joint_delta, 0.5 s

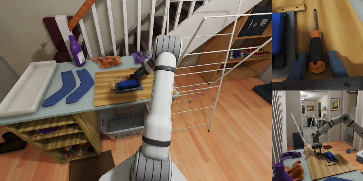R joints 43 44 82 48 79 52, 591 -273 27, 33 69 -64, 90 -43 -1, 42. Torso joints 323. Camera -7 106 567, 60 -38 -70, -53 -85 0

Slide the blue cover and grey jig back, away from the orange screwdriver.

R501495497496504505504
